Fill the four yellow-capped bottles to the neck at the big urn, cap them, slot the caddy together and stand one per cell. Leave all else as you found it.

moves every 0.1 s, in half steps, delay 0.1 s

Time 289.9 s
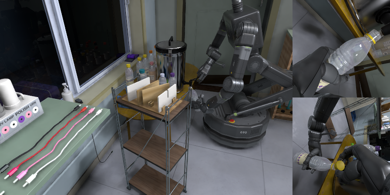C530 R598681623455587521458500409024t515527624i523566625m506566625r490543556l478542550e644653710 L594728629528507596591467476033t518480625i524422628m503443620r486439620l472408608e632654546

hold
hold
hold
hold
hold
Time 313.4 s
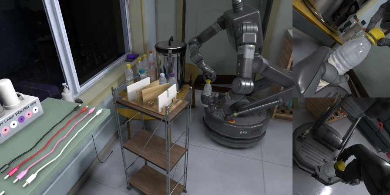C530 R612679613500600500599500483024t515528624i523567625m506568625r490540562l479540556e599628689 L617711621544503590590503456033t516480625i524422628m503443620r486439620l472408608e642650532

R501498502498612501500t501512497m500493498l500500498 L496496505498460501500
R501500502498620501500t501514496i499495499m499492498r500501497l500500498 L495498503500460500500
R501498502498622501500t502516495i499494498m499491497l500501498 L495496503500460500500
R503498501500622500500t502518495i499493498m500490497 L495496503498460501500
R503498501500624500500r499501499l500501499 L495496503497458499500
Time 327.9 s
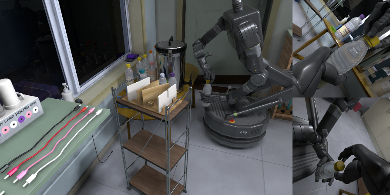C530 R613679613500600500555500416032t515523624i524569626m506569626r490541566l479540559e612637707 L606709621433494574574503567030t516478625i524423628m504444619r486444618l471409608e683653567

Rt500501500i500499500m500498499
R500498500502500499500t501514496i499495498m500493496r500500499l500500499
Rt503526490i498489495m499487493r500500497l500500497 Lt502492499
Rt504534486i497484494m499483492
R502498499500508500500r500500497l501500498
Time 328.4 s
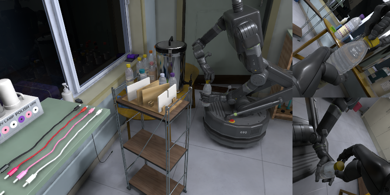C530 R613679613500600501555501416023t515527624i524564626m506565625r490541565l479540558e612637706 L606708621433494574574503567030t516478625i524423628m504444619r486444618l471409608e683653567

R502498499498522501500t503533487i497483494m499482493r500500497l501501498
R502498499498534501500t504533487l501501498 Lt501492499
R501498502500540500500m500481492r500500497l500500498
R500498500501540502500l500500498
R500498500501540502500t509533486r500501497l500500498
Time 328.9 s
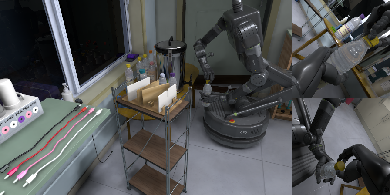C530 R613679613500600500538500408022t511527624i524563625m506566626r490540560l479540554e616639709 L606709621434494575575503567029t517477625i524423628m504444619r486445618l471409608e683653567

R500498500500540500500
R500498500500540500500t513533487i497486495m498480491r500501498l500501498
R500498500500534500500t515534487
R500498500501526502500t516534486r499501499
R500498500501518502500
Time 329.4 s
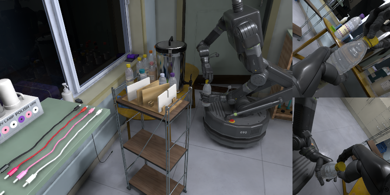C530 R613679613501600500508500400021t508527624i524560625m507566626r490541557l479541551e623643712 L606709621434494575575503566029t517477625i524423628m504444619r486445618l471409608e683653567

R500498500501514502500t517535486i498489496m498479490r500501499 Lr500502499
R500498500500514500500 Lt501492499r500503499
R500498500500514500500t518534486m497478490r500501499 Lr500504498
R502498499500516500500
R500498500501516502500t518535485 Lt501491499
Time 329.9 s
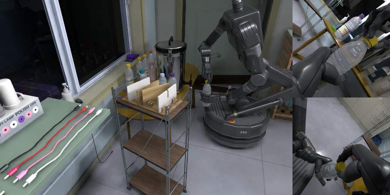C530 R613679613500600500496500400021t508527624i524559624m508567626r490542556l478541551e627645712 L606708621434494575575503566029t517477625i524423628m504444619r486446617l471409608e683653567

R500498500500500500500 L500496500499500498500r501501500
hold
R500498500t497525489i498490496m502480491
Rt494512495i498488495m501491496 L501498497500498500500i500501500r500502499
Ri498486495m501492497 Lt503490499l500501500
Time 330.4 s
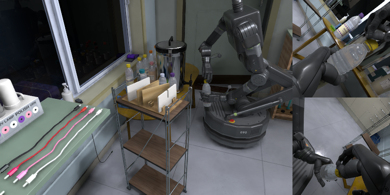C530 R612679613500600500494500400000t525550617i523557624m505552621r490543556l478541551e627645712 L606708621435495576576503565030t515478625i524424628m504444619r487447617l471408608e683653566

Rt497512495i498485495m500491497l500501500
R501490502t497507497i499489496m500495498r500500501l500500501 Li500502500
R501476502t495490502i501502499m500508501r500500503l501498502
R501464502t494473505i502515501m500519502r500498508l501497505 Lt504489499r501502499
R501460502t494469505i501519501m500522502r500498508l500499505
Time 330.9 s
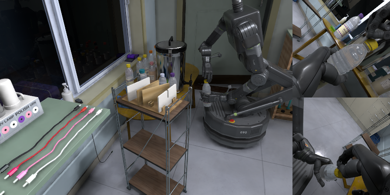C530 R612678613500600500493500400000t521548618i522557624m506554623r490543557l478541552e627645711 L606708621434495575575504566030t516479625i524424628m504444619r486447617l471409608e683653567

R503468501m500516502l500499504 Lt502490499i500502500
Rt499490501r500499503 L500496500t501491499
Rl500500502 L499496498500500500500t501492499i500503500
hold
Rt500501501i500499500l501500502 Lt501492499
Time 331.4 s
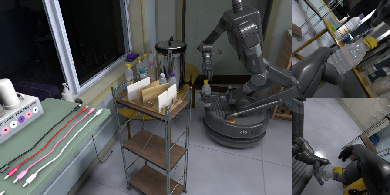C530 R613672613500600500493500400043t515518624i523576625m506575625r490540566l478539558e624644711 L606708620434494575575503566030t517477625i524422628m504444619r487447617l471409608e683653566

hold
R500498500
L501498502499500503500
L501496502502500508500
L501494502506500515500
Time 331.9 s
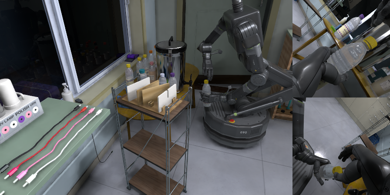C530 R613672613500600500493500400042t515518625i523575625m506575625r490540566l479539559e624644711 L606708620434494575575503566030t517477625i524422628m504444619r487447617l471409608e683653567

L500492500508500519500
R500502500 L500492500508500519500
R500508500
R500516500
R502522499
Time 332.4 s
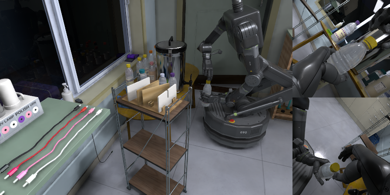C530 R612673613500600500493500400042t515519625i523575625m506575625r490540566l479539559e625644711 L606707620436480574574510567030t517477625i524422628m504444619r487447617l471409608e676656570

R502526499
R502524499
R500520500
hold
R500504500
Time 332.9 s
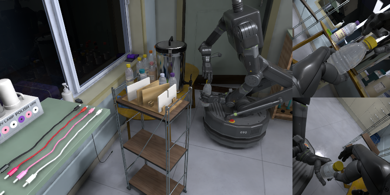C530 R613678613500600500493500400042t515519625i523575625m506575625r490540566l479539559e627645711 L606707620436480574574509566030t517477625i524422628m504444619r487447617l471409608e676656570

hold
hold
hold
hold
hold
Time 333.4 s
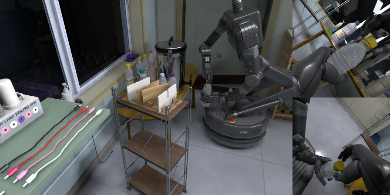C530 R612679613500600500493500400042t515519625i523575625m506575625r490540566l479539559e627645712 L606707620436480574574509566030t517477625i524422628m504444619r487447617l471409608e676656570

L500498500
hold
hold
R502498499t500501500
Rt500506500i500494500m500494500 L500498500
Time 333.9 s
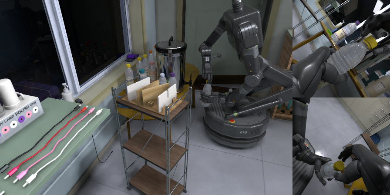C530 R612679613500600500493500400042t515519625i523575625m506575625r490540566l479539559e627645712 L606707620436480574574509566030t517477625i524422628m504444619r487447617l471409608e676656570

Rt500512500i500488500m500488500
Rt500512500i500488500m500488500
Rt500511500i500489500m500489500
Rt501509497i499497498m500498498r500500499l500500499
Rt502523491i498492496m500493495r500500497l500500498
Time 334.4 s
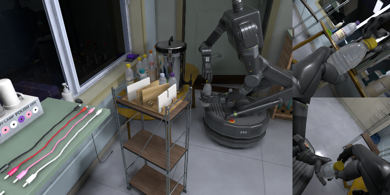C530 R613679613500600500493500400026t515526625i524566626m506566626r490540566l479539559e627646711 L606707620436480574574509566030t517477625i524423628m504444619r487447617l471409608e675656570

Rt504534485i498486494m499488493l500500497
Rt504532487r500500497
R500498500500508500500t504531487i497482494m499484493r500500497l501501497
R500496500500518500500r500500497
R500496500498528501500r500500497l501501498
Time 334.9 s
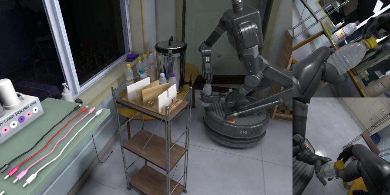C530 R613679613500600500492500400022t515529624i525567625m505566625r490540562l479539556e628646712 L606707620436480574574509566030t517477625i524423628m504444619r487447616l471409608e675656570

R500496500499530503500r500500497l500500498
R502498499501532502500 Li500502500
R502498499500532500500t509531487r500501498l500501498
R500498500500532500500
R500498500500532500500
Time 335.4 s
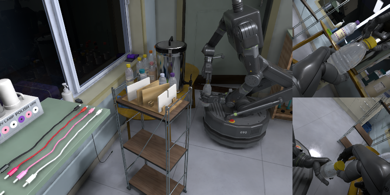C530 R613679613500600500468500405022t509529623i523565625m505566625r491540558l479540552e635650710 L606707620436481575574509566030t517477625i524422628m504444619r487448616l471409608e676656570

R500498500501528502500t512532487m500483493r499501499l500501499
R500498500500520500500
R500496500500514500500t515532487i498485495
R500498500500512500500r500501499
R500498500501512502500
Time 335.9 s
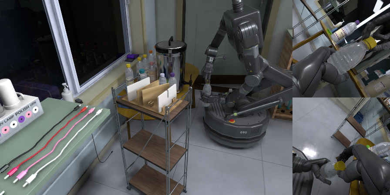C530 R613679613500600500451500413022t508529623i524564625m506567625r490541557l478542551e641653708 L606707620436481575575509566030t517477625i524422628m504444619r487448616l471409608e676656570

R500498500501512502500t517532487r500502499
R502498499500512500500
R502498499500512500500t518533487i496485495
R500498500500500500500 L500496500499500498500
Rt519533486
